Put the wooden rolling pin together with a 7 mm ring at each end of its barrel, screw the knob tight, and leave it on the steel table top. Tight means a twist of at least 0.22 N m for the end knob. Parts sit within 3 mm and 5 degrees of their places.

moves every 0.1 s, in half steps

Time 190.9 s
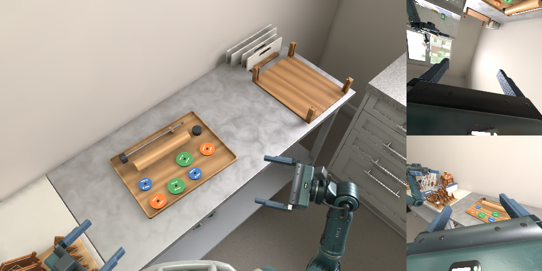C555 R531708363405506529527479594110e581774317 L435704322561507579421507561110e385771259

hold
R500496500 L500496500
R500484500e500484500 L500484500e500484500
R500468500e498468499 L500468500e501468498
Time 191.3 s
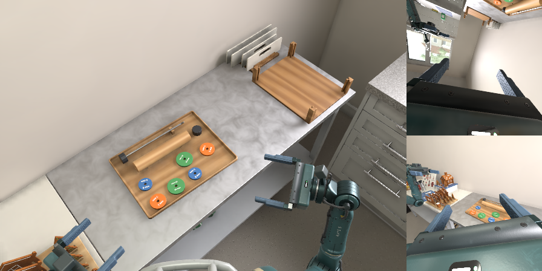C555 R531705363405506529527479594110e581772318 L435701322561507579421507561110e385769259

R500456500e500456500 L500456500e500456500
R500448500e504450505 L500448500e495448506
R500448500e504450505 L500448500e495450506
R500452500e501454503 L500454500e498454504
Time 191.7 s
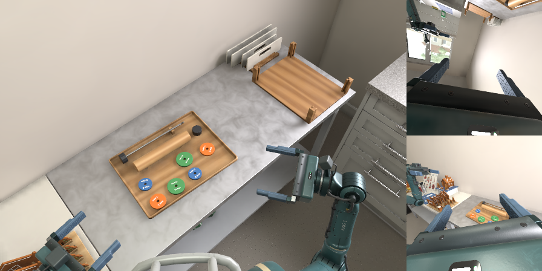C555 R531694363405506529527479594110e582762318 L435691322561507579421507561110e384759260

R500458500e498460499 L500460500e501460498
R500460500e499460497 L500460500e501460498
R500460500e501460498 L500458500e500458500
R500460500e500460500 L500458500e500460500
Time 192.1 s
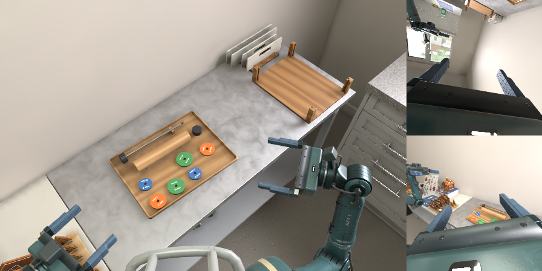C555 R531685363405506529527479594110e582753318 L435681322561507579421507561110e385750260

R500464500e496462498 L500464500e502464496
R500472500e493468492 L500472500e507472490
R500486500e495482493 Le506484492
L500496500
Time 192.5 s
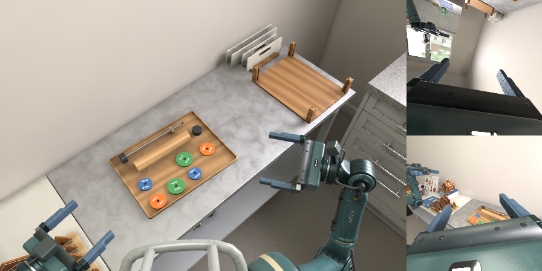C555 R531681363405506529527479594110e581746317 L435677322561507579421507561110e386744259

R500500500
hold
hold
hold
B501499499
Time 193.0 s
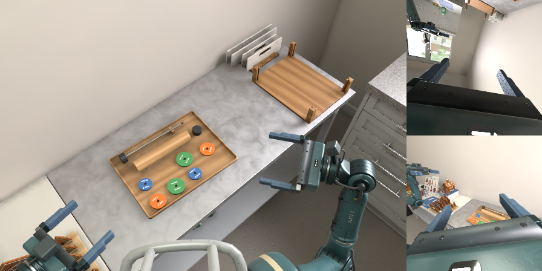C555 R531681363405506529528479594110e581747317 L435677322561507579421507561110e385744259

B503495497
B505491495
B507487493
L502500501 B510483491
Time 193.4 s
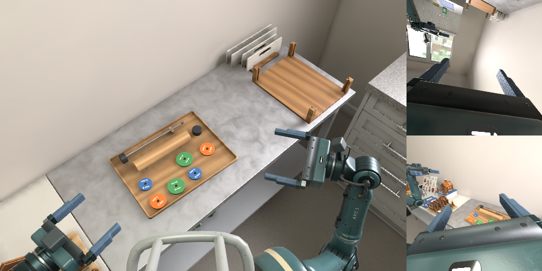C555 R536681366405506531529479593110e584747319 L439677327562507578422507562110e388744264

B512479489
B514476488
B516473486
B517471484
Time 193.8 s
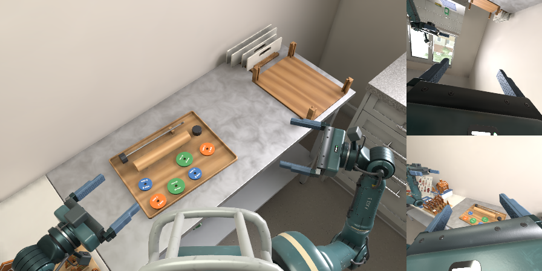C555 R547681375406506535533479592110e593747326 L449677340565507575424507565110e394744277

B518468482
B520466481
B521464480
B521462480
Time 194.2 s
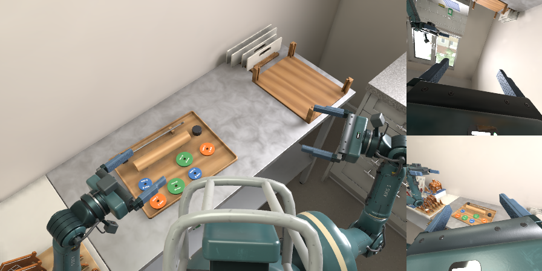C555 R563681386409506540538479590110e606747334 L463677357570507571428507569110e405744297

B522461479
B522461479
B522461479
B522461479
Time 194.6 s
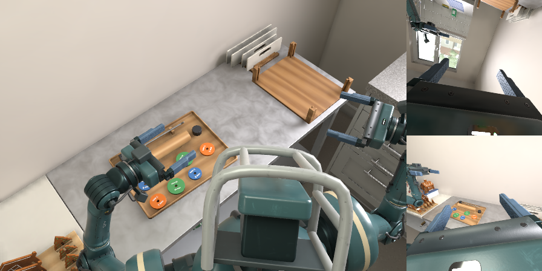C555 R583681398411506546544479588110e622747343 L481677375574507567433507574110e419744319

B522462480
B521464480
B520466481
B519467482
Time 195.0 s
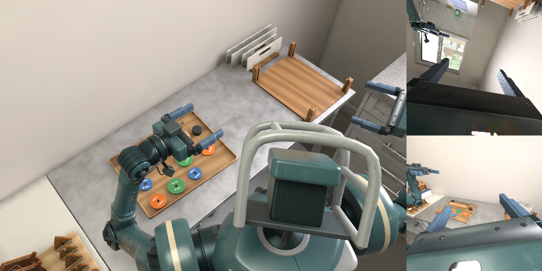C555 R601681407414506551549479585110e637746351 L498677390578507562437507578110e433744338

B517469484
B516472485
B514475486
B513478488
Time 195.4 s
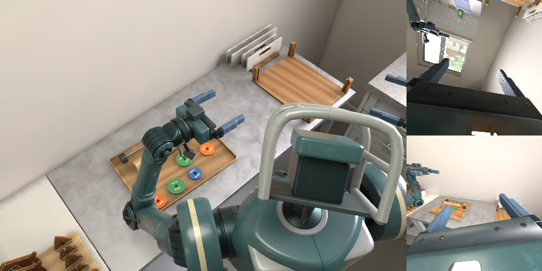C555 R615681414416506555552479583110e650746356 L512677401581507559441507580110e445744353

B511482490
B508486492
B506490494
B504494497
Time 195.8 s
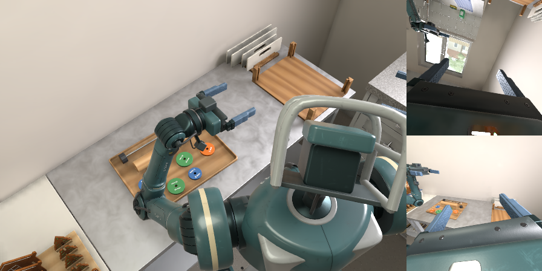C555 R622681417418506556554479581110e656747358 L519677406582507557443507582110e452744361

hold
hold
hold
hold
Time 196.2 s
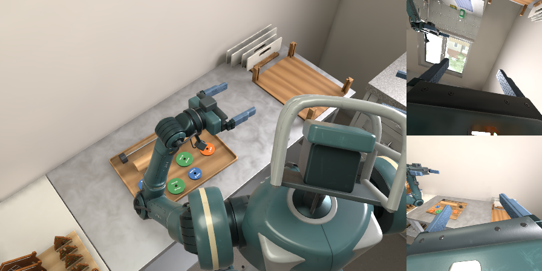C555 R622681417418506556554479581110e657747359 L519677406582507557443507582110e452744361

hold
hold
hold
R499520515493506496460 L479516505496500507460
R496546534483514493460 L458536512492498516460
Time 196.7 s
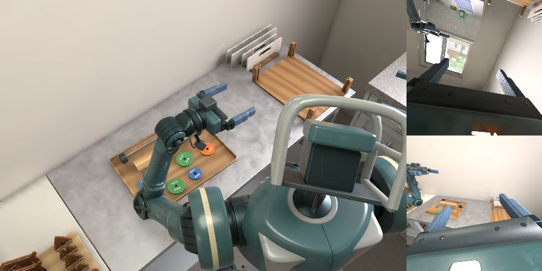C555 R623682418419508558555480581108e657747358 L518678407582509557442507581107e451744360

R490572549474522489461 L432558519485498524460
R486590558467528485500 L416572524483498529460
R484600561461532484500 L406578525481498533461e455486456
R482606561459534483500 L404580524482498535500e459482461
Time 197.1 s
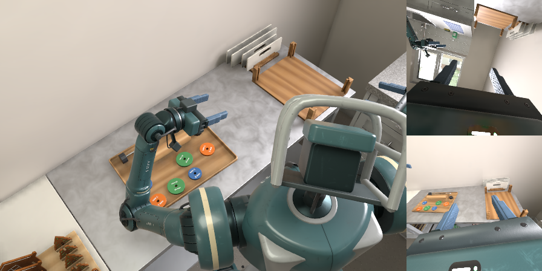C555 R620700430433530567569493572072e658747352 L501692412577532556440504580072e442742351

R479610557460536481500 L403582522481498537500e460478464
R476608551460536481500 L401582521479496536500e462474464
R472608544459534483500e524468524 L402582519479496536500e465472468
R469610538457534482500e517468545 L402584519479496536500e469472473
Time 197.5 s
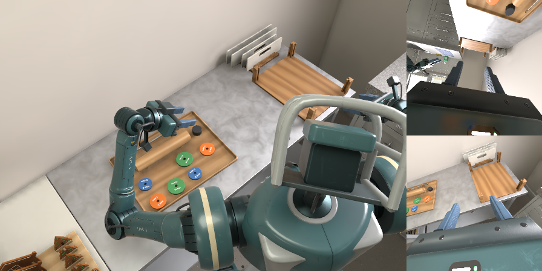C555 R614724441456558568585502553069e663741352 L479710417563559551438499578051e434736343

R467610533457536482500e508472563 L401584516479496536500e472474476
R466606527460536481500e490486576 L400584514480496539500e465462473
R464602522462534482500e466506579 L401584512480496539500e462454473
R465594516464532483500e448520574 L400582511480496539500
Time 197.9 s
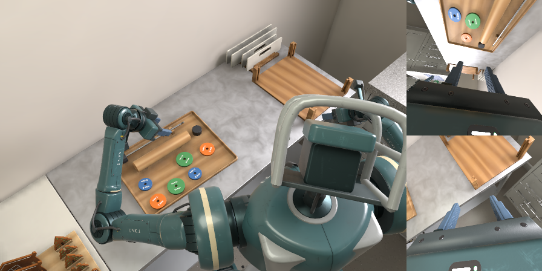C555 R607747447481581555596503529069e661739368 L458728420542581541437494577051e427729338

R470572509472524488500 L401582509479496536500
R479548505481516493500 L401582507478496538500
R488524501490508497500 L402582506480498539500
R496508500496502498500 L402580506480498539500
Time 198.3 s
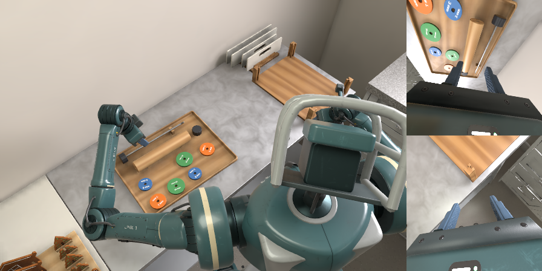C555 R602759449493590544599500516069e652742376 L437746422517595528438488578051e425724338

L405578505481496537500
L414572505482496535500
L435556504486498527500
L455538504491498518500
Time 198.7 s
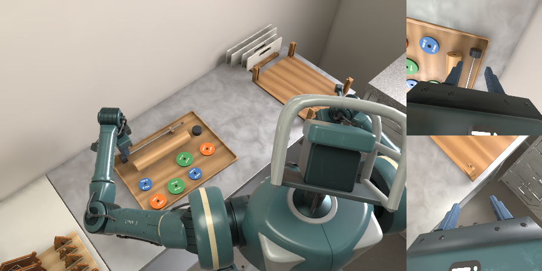C555 R602759449493590543599500516069e652742376 L418761423492599514440484578051e425723341

L478518502496498512500
L495506502500500504500
hold
hold
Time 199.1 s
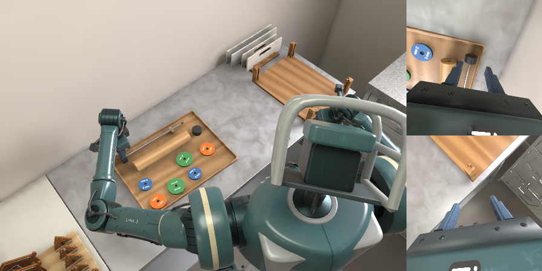C555 R602759449493590543599500516069e652742376 L415764423488598513440482578051e425724342

L504518500501500498500
L509538500502502496500
L508546502e509520496
L504542502e512522499
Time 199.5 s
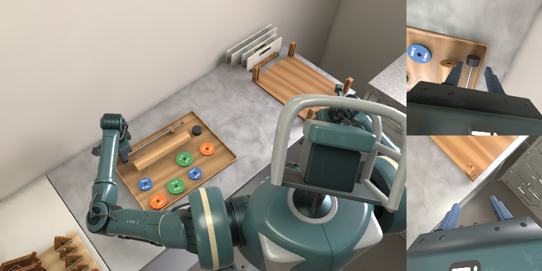C555 R602759449493590543599500516069e652742376 L416770423489598514441483579051e426726341

L501538503e509516500
L495538504
L497536505
L497534505
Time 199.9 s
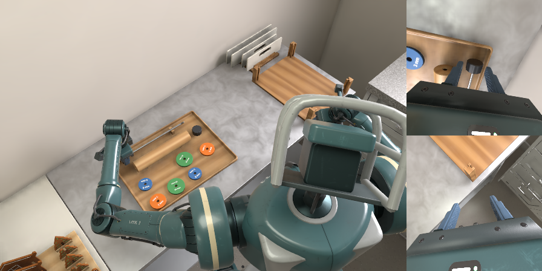C555 R602759449493590543599500516069e652742376 L416778424490599514441483579051e428729342

L498526504
L496518503500500500477
L499510502
hold
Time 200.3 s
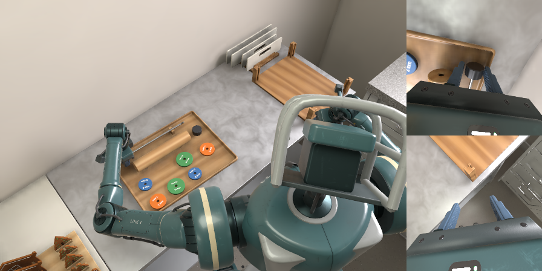C555 R602759449493590543599500516069e652742376 L415783425489599514441483579040e429730342

L500502500
hold
hold
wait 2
L500480500
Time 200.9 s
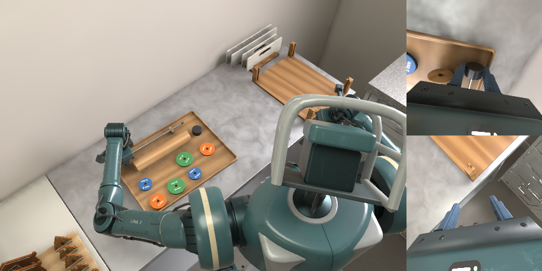C555 R602759449493590543599500516069e652742376 L416783425489599513441483579039e429730342

L500456500
L503424504503502499500
L511406510507504499500
L536412535524510501500
